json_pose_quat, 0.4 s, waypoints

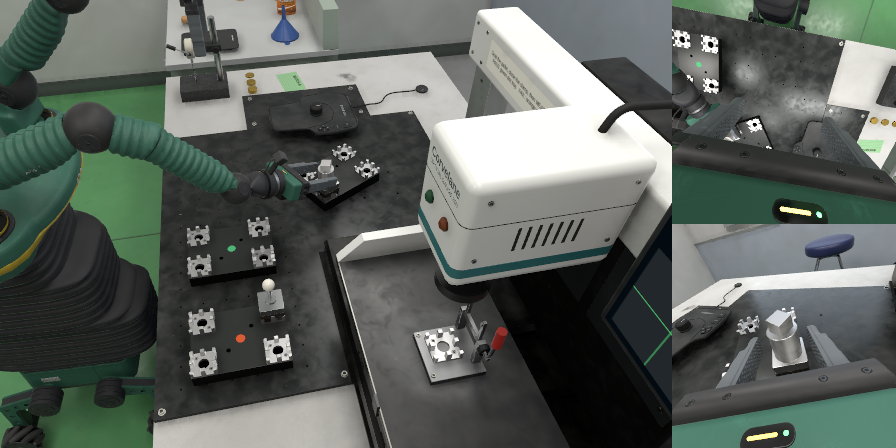R 797 -35 934, 79 50 -35, 53 -85 -1, 65. L 541 133 1231, 0 0 -100, 0 100 0, 110. Base. Camera 678 -1041 1775, 11 70 -71, 99 -15 1
{"right": {"position": [0.797, -0.035, 0.934], "rotation": [0.160, -0.789, -0.226, -0.549], "gripper": 0.065}, "left": {"position": [0.541, 0.133, 1.231], "rotation": [0.001, 0.000, -1.000, 0.000], "gripper": 0.110}, "base": [0.000, 0.000, 0.000]}

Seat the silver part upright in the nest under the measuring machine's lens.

{"right": {"position": [0.818, -0.022, 0.925], "rotation": [0.156, -0.789, -0.222, -0.551], "gripper": 0.057}}
